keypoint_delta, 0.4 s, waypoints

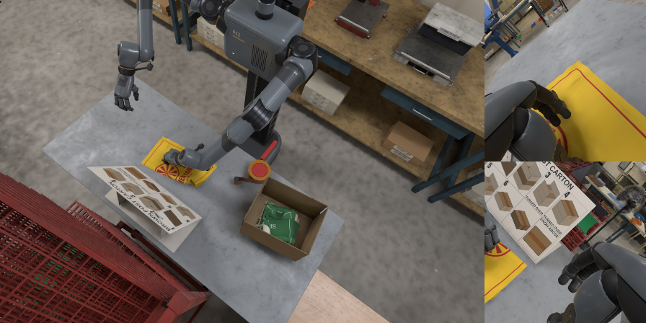R -412 1056 753, 1 100 0, -36 0 -93, 40, tips 17 18 124, 26 75 124, 6 75 125, -15 75 121. L -228 1269 571, 1 100 0, 86 -1 -51, 56, tips 17 -11 123, 27 -83 125, 6 -83 125, -16 -83 121. Base. Camera 1299, 6 91 42, 100 -7 0

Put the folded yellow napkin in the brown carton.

R500500500501500505498500496t500500500i500500500m500500500r500500500 L501515499501502500494500505t500500500i500500500m500500500r500500500 B500500500
